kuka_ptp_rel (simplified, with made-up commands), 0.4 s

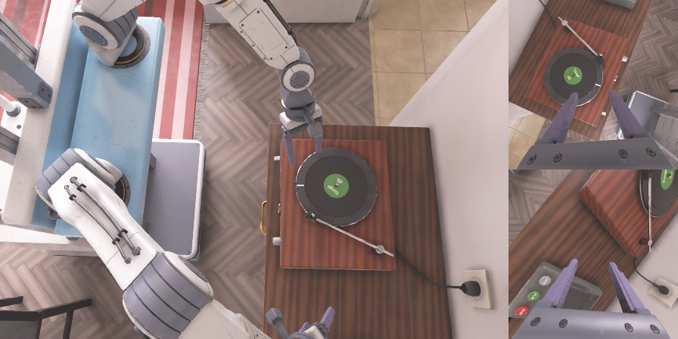R joints 39 55 85 -136 -41 160, 765 -431 134, 37 28 -88, 70 53 47, 60. L joints -20 34 107 41 26 102, 725 -55 221, 19 -38 -90, -89 -46 0, 60. Torso joints 793. Camera 619 -337 1045, -2 28 -96, 100 3 -1

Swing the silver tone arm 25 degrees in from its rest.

END
